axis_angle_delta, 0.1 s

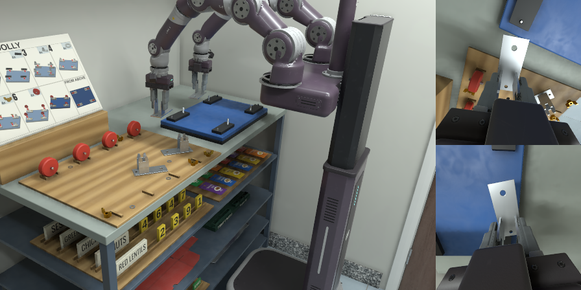R 573 -158 125, 1 0 -100, 98 21 1, 36. L 550 161 127, 0 0 -100, -98 -21 0, 36. Base. Camera -356 1316 634, 44 -80 -42, -86 -50 5

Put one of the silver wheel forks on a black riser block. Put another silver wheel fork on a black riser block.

right position: 0.0 0.0 0.1; gripper: 2.6
left position: 0.0 -0.1 0.1; rotation: -0.98 -0.19 0.00 0.1; gripper: 2.6
base: 0.0 -4.7 0.0
